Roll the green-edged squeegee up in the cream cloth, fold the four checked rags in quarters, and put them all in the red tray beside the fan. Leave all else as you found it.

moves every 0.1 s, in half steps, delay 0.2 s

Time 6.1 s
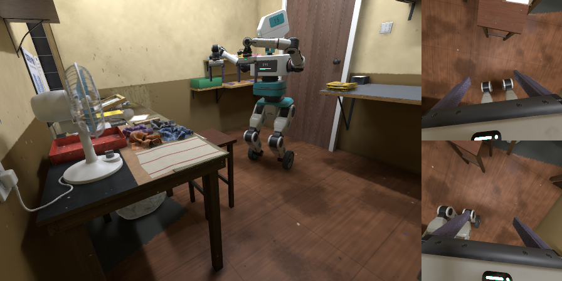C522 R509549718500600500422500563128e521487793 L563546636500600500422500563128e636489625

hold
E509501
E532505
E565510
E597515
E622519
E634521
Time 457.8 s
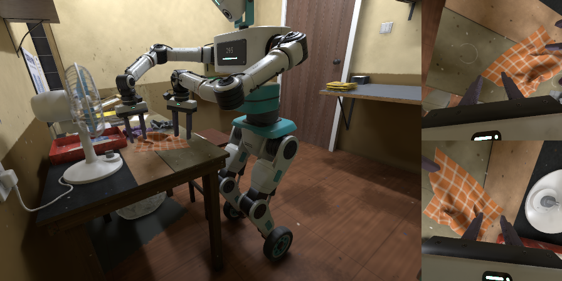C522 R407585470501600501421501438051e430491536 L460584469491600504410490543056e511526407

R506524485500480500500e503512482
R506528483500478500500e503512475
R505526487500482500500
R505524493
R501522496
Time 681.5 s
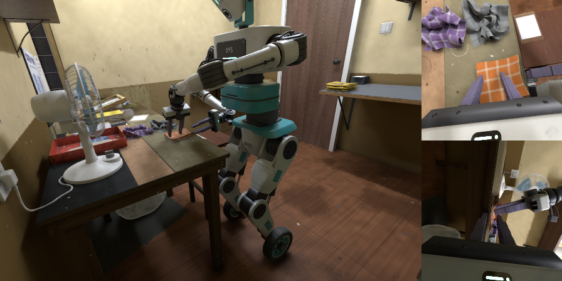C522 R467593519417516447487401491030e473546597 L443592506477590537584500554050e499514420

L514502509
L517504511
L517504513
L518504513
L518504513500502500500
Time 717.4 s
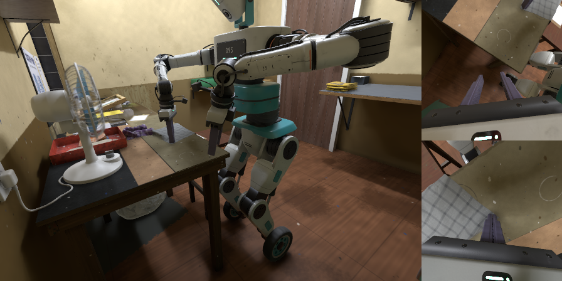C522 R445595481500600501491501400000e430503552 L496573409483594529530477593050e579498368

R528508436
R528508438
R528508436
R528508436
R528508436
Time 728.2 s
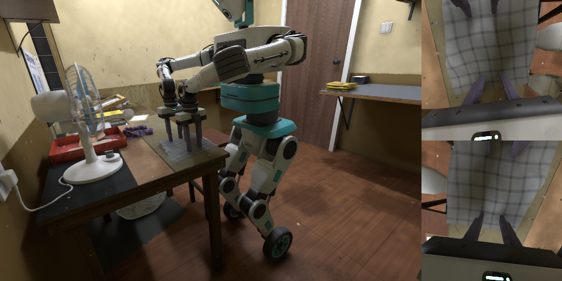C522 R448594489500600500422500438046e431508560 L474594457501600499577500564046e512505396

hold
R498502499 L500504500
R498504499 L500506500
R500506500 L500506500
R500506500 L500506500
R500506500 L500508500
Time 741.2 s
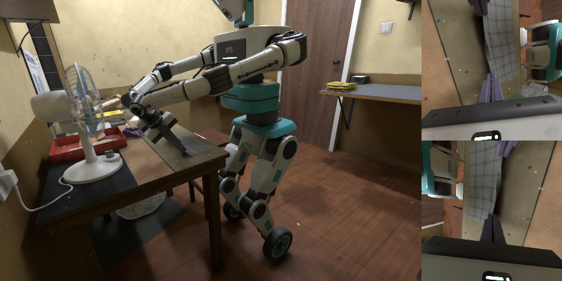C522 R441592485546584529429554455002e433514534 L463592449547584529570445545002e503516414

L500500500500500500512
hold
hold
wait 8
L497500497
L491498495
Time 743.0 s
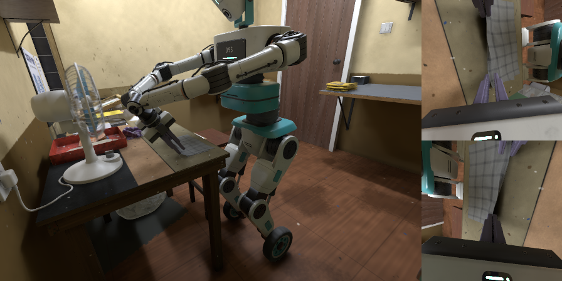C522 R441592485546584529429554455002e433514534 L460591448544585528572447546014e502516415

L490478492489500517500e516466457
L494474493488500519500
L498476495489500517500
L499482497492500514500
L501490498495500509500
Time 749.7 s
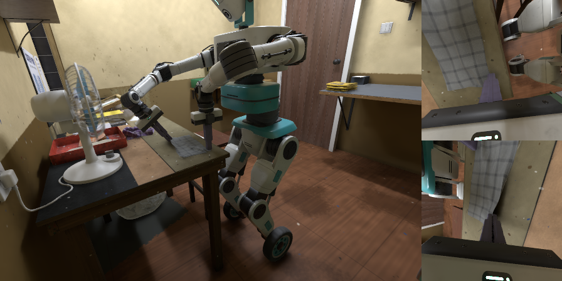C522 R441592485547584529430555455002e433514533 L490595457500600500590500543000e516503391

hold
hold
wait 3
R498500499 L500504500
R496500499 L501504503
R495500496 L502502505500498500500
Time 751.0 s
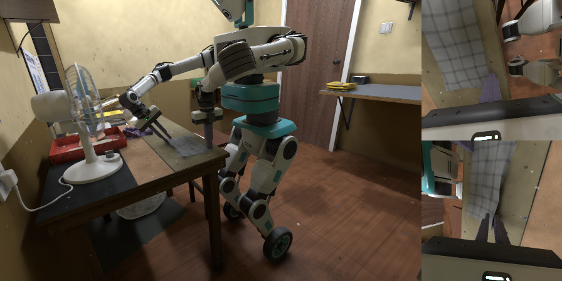C522 R439592484546584529429554455014e433514532 L491595459500600500589500546000e515504392

R483490487491502512500e493480512 L497482497504500501500
R489482489488502510500 L493484489512502507500
R495478492486502510500 L489486483520504510500
R499476491483502511500 L488488481525506512500
R501478492484502509500 L490492481524506511500
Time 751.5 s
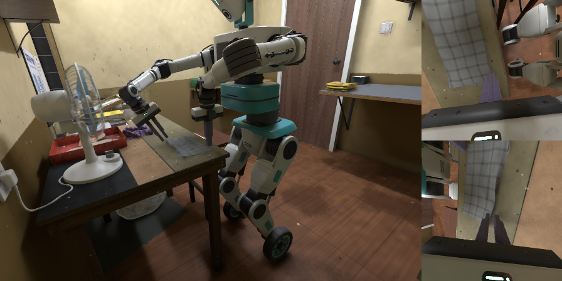C522 R436588481539590521425544451014e432510535 L490590458497600506589500546000e518502389

R500484494489502507500 L492494486518504509500
R500490496492500503500 L495496492511502506500
hold
L498500499
hold
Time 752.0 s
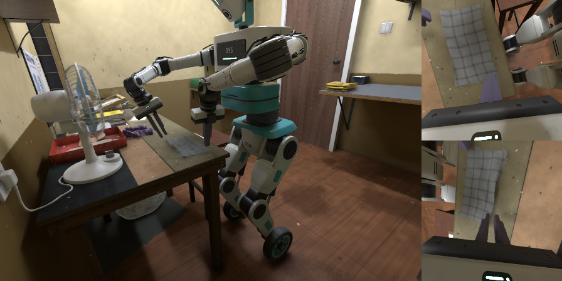C522 R436584479533594510421533448014e430507544 L488588454490597522591500542000e533503378

hold
hold
R511500489494502500497 L498500499502500501500
R524500477487504500500 L499502497506500502500
R537500465480504497500 L497502497507500503500
R547500456476504495500 L496502494509502505500
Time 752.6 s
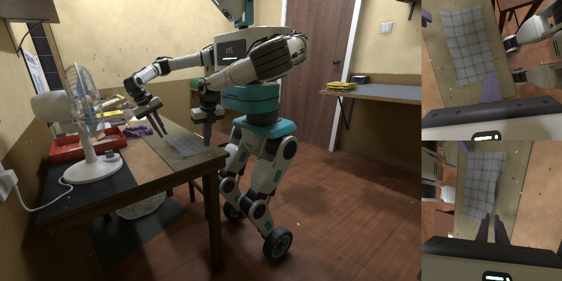C522 R437584478533594509421532448014e430507545 L488588454489597523591500542000e534503377

R550500453474504496500e502512522 L493502495509502505500
R548500452472506496497e502510522 L496502494509500504500
R547502454472506496500 L496502494511500504500
R546504453473504498497 L496502494511500504500
R546506453473504503500 L495500496509502504500
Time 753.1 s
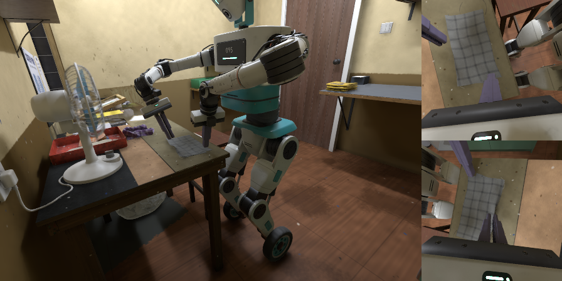C522 R449584466535593486420523445006e431510550 L487589453486594531591500541000e540505375

R545508455473506503500 L494500498509502505500
R542508456473506503500 L495502496509500505500
R540506457475506503500 L496502494509500504500
R532504465480504503500 L496500494509500504500
R524504477487502501500e502508501
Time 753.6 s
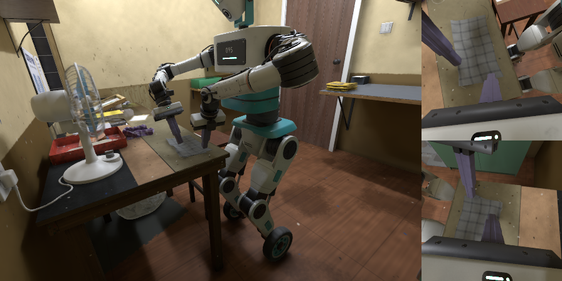C522 R461585454533587462417507445000e432516553 L485589452482590539591500541000e546507372

R512502490 L500500500502500501500
R503500497497500501500
hold
hold
hold
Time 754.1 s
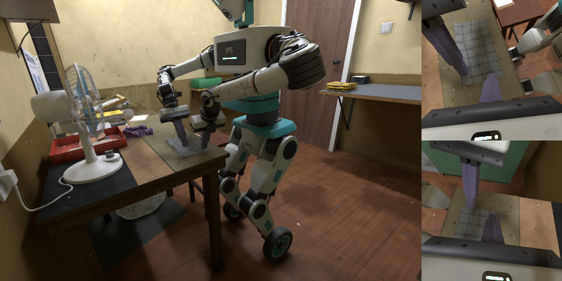C522 R466586448530582452416500446000e433519553 L485589451481588544591500540000e549508371

R503508497 L500506500
R507516492 L502510501
R510520491 L504512501
R512518492 L503512503
R512518492 L503510503
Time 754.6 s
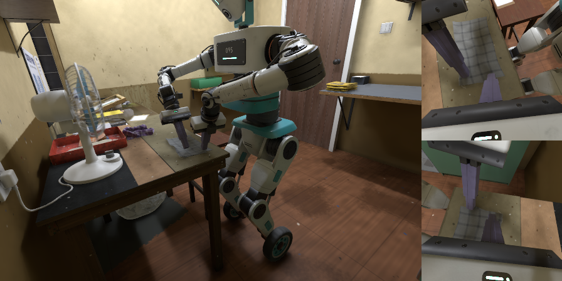C522 R467588447530582452416500446000e433520553 L485591451481588543591500540000e549509372

R510518491 L502510501
R507512494 L502506501
hold
hold
hold
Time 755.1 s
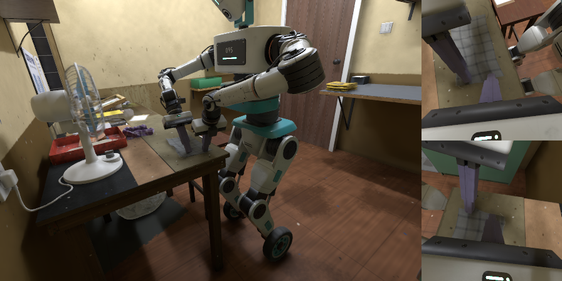C522 R470592445530582452416500446000e434523550 L486593452481588543591500540000e549510372

L500502500
L500506500
L500510500
L500510500
L501512498
L501510498500500500500
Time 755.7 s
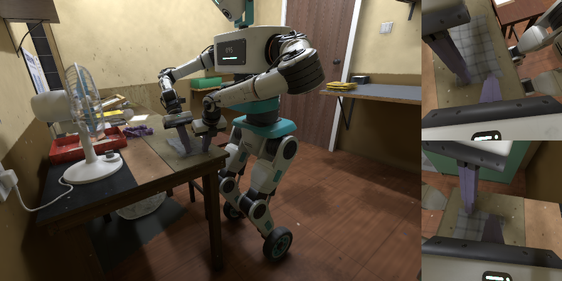C522 R470592445530582452416500446000e434523550 L486594452481588544591500540000e549511372

hold
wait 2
R498502499
hold
R500504500 L501508498
R500504500
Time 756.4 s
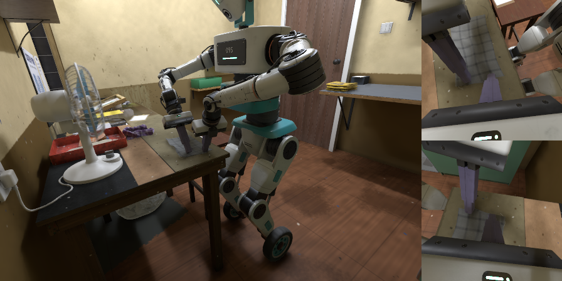C522 R470593445530582452416499446000e434523550 L486594452480588544592500540000e550511372

R500504500
R500504500
R496506499
R494506498
R491506496
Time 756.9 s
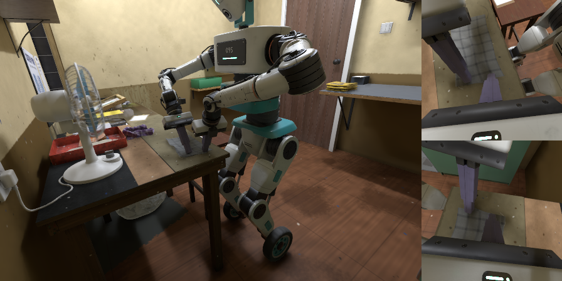C522 R470593445530582452416499446000e434523550 L486594452480588544592500540000e550511372

R487506495
R485504494
R485504494
R485504494
R485506494
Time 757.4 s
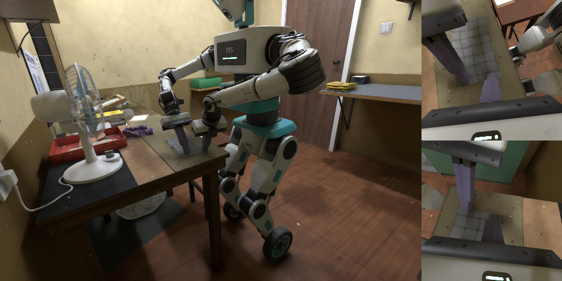C522 R468593444530582452416500446000e434523549 L485594452480588544591501540000e550511372

R485506494
R485504494
R485506494
R485506494 L503510499
R487506495
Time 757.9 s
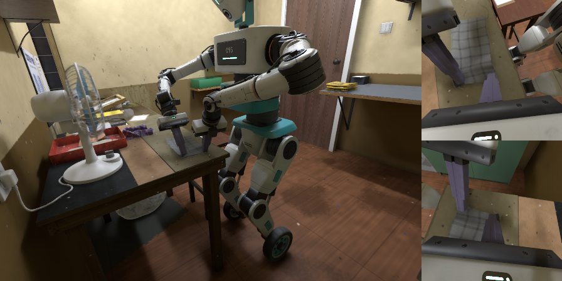C522 R464593443530582452416500446000e434523548 L485594452480588544591501540000e550511372

R491506496
R493504497 L503508499
hold
hold
hold
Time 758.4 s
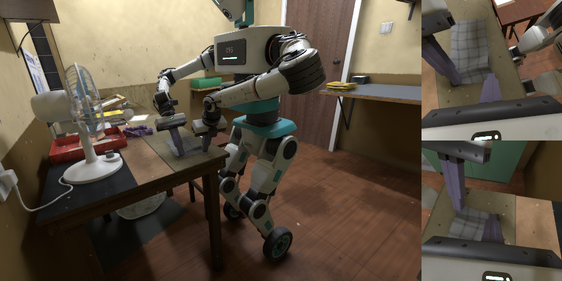C522 R462593442531582452416500446000e434523547 L485594452480588544591501540000e550511372

R497502501500502500540 L503506499
R497496501500502500540 L503502499
R497490501502500501540 L503498497
R497484501502500501540 L503494497
R499482502 L503488497
R499484504 L503486497499500497500
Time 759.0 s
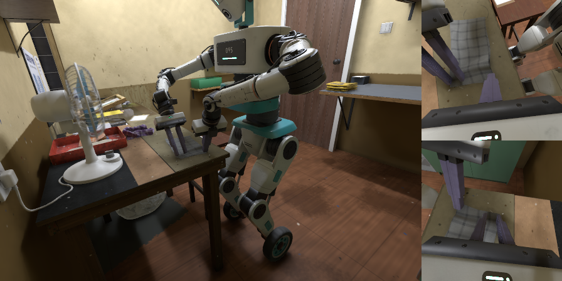C522 R462592442530583452415500447039e434523547 L486593451481588544591500540000e550511372

R499486508505508498500 L505486491499498497500
R500486513511516498500 L507486488501494498500
R499486519516522497500 L509486482501490498500
R498488523519526496500 L510484478501490498500
R497490525519528494500 L511482476501488498500
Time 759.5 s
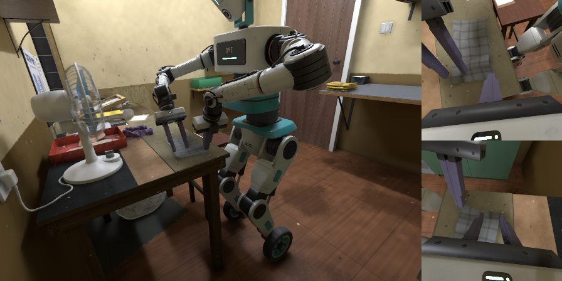C522 R461587444527585455411504454046e433520548 L487589449481588543590499543000e552508371

R497488525519530494500 L511482476503488497500
R499488525519530494500 L512484479503488497500
R499488525519528494500 L510484478501488498500
R499488525519528494500e495476490 L510484478501490498500
R499488525519528494500e495476490 L511484476501490498500
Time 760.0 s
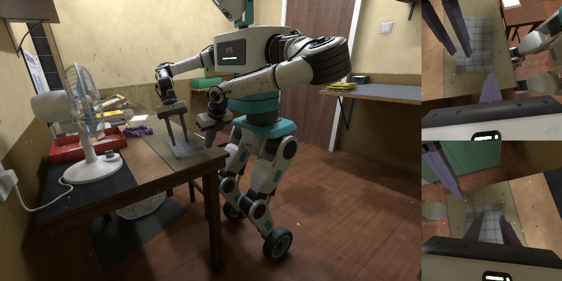C522 R461584451520591464403514482046e432515548 L490585443478588542585496553000e561506369

R499494521517530496500 L510488478501492496500
R499500519513532499500 L508492479501494496500
R500502517513532500500 L506496479501494498500
R498502516513532500500 L508496479501494498500
R498502516511532500500 L508494479501494496500
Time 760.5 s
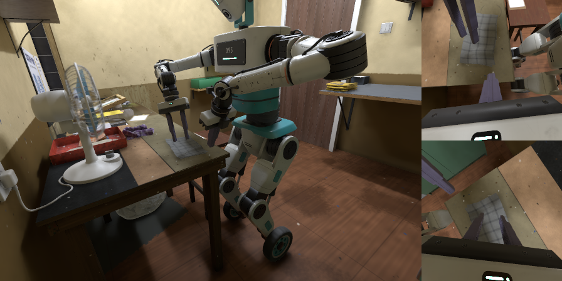C522 R460582457514595473402518513046e431511547 L493581437476588541580494560000e569504368

R500502517511532500500 L506494479501494496500
R500502517513532500500 L506496479
R500502517513532500500 L508496479501496498500
R499502519511534500500 L508494479501494496500
R499502519511534500500 L506494479503494497500
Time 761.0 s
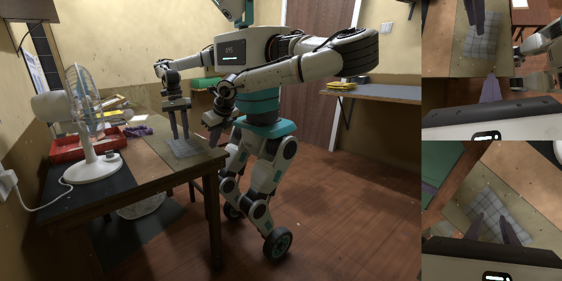C522 R460583462507598481411515544046e431510545 L495580431476588541577491564000e574503368

R500502517513532500500 L506496479501494498500
R500502517513532500500 L508496479501494498500e512490502
R499500519511532500500 L508494479501494498500
R499500519511532500500 L508494479501494496500
R500500517512534502500e500496489 L508494479501496496500
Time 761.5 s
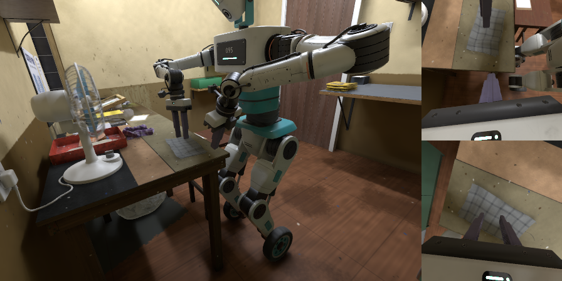C522 R460583467502600490430508571046e431510543 L497578425476588541573489568000e579501368

R500502517512532502500e500494489 L505494481503496499500
R501502513509524499500e501498492 L504496484501496498500
R501502509506516500500e499500497 L504498489501496498500
R500500504502508501500e499496497
Re500500500
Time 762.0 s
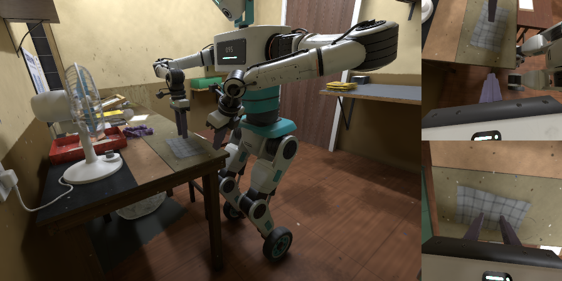C522 R460583471500600500452500588046e431509540 L498577420476588541569486571000e583500369

hold
hold
hold
hold
R501522492501506498500
R503542486501510498500
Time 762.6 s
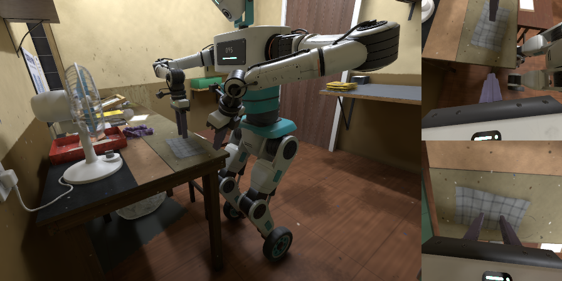C522 R460583471500600500454500589046e431509540 L498577420476588541569486571000e584500369

R504542491500508500500
R503528497
R502514501
R500504500
hold
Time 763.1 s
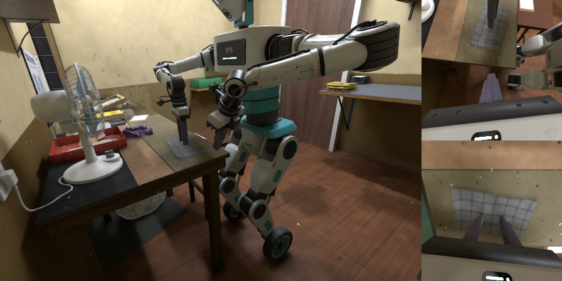C522 R461591470500600500458500591046e432514538 L498577420476588541569486571000e584500369

hold
R501510498
R501518498
R500514500
hold
R500500500
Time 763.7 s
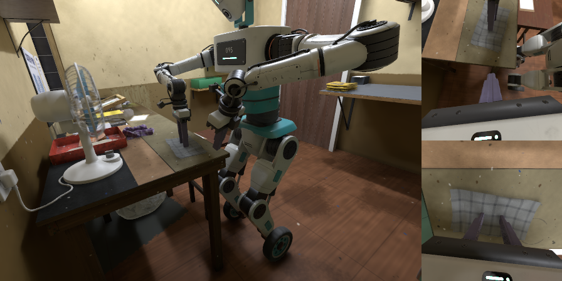C522 R461594469500600500458500591046e432515538 L498577420476588541569486571000e584500369

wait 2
R500502500
R500504500
R500504500
R500504500
R500506500
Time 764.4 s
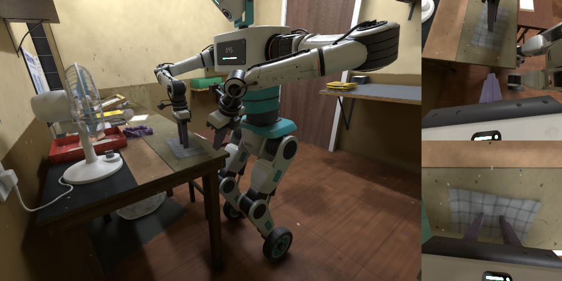C522 R461595469500600500458500591046e432516538 L498577420476588541569486571000e584500369

R500506500
hold
hold
R500506500500500500495
R500508500
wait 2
R502506501502500501495
hold
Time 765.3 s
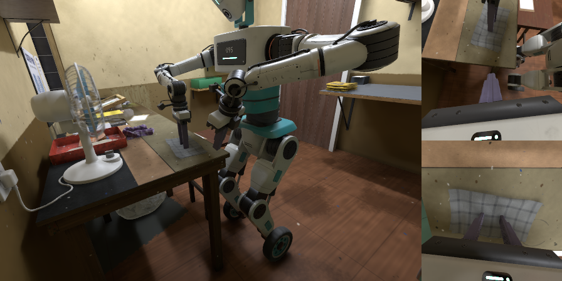C522 R461595469500600500458500591042e432516538 L499577420476588541569486571000e584500369

R499508502500500500495
hold
R499508502501500498495
hold
R499508502500500500495
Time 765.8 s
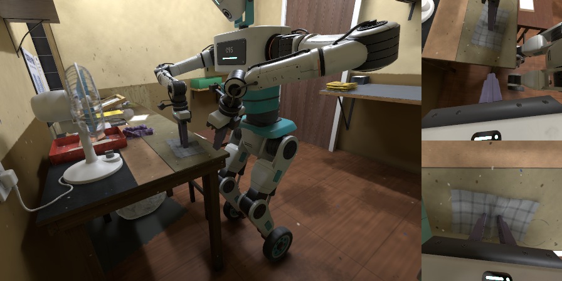C522 R461595469500600500458500591032e432516538 L499577420476588541569486571000e584500369

hold
R501508503502500501495
hold
R499508502500500500495
hold
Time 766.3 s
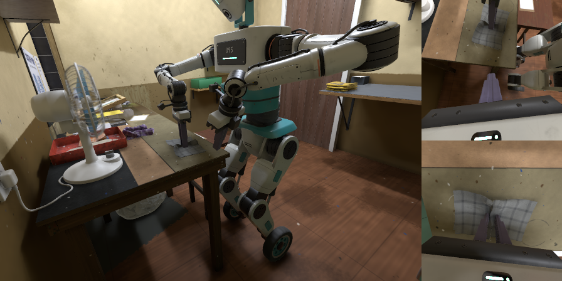C522 R461595469500600500458500591018e432516537 L499577420476588541569486571000e584500369

R499508502501500498496
hold
R501508503502500501497
hold
R499508502500500500497
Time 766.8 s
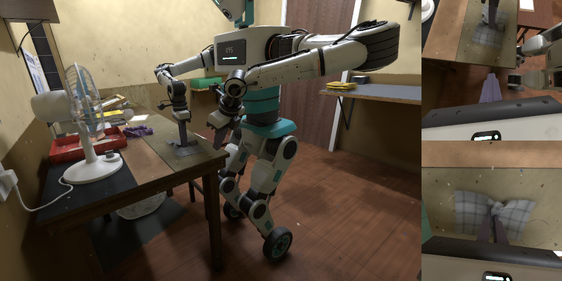C522 R461595469500600500458500591010e432516538 L499577420476588541569486571000e584500369

hold
hold
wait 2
R499510502502500501504
hold
hold
